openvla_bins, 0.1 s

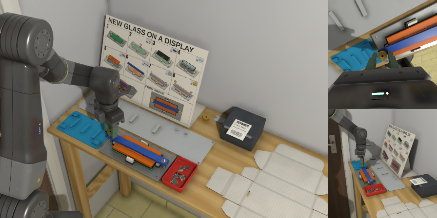R -180 75 1349, -2 72 70, 63 55 -54, 32. Camera 1051, 2 -72 -69

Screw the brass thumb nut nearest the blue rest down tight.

128 128 128 129 114 114 33
